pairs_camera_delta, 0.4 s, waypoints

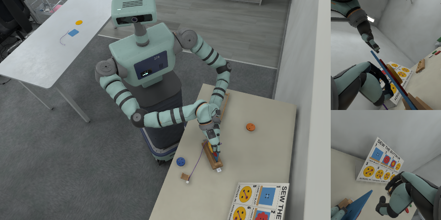R 227 177 963, 16 66 73, 27 68 -68, 10, tips 15 23 90, 15 56 91, 5 36 63. L 263 188 1079, 6 99 12, -1 -12 99, 0, tips 15 -31 90, 16 -42 92, 5 -37 53. Base. Camera 1149, -12 -53 -84

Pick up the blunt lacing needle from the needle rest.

R: position x=+1 y=-1 z=+0 grip=-1 thumb thumb_x=+0 thumb_y=+0 thumb_z=+0 index index_x=+0 index_y=+0 index_z=+0 middle middle_x=+1 middle_y=+0 middle_z=+0 | L: position x=-5 y=+1 z=+0 rotation rx=+0.0 ry=-0.1 rz=-0.3 thumb thumb_x=+1 thumb_y=-3 thumb_z=-2 index index_x=+1 index_y=+4 index_z=-3 middle middle_x=+0 middle_y=+0 middle_z=+0 | base forward=-1 left=+1 turn_left=+0.0
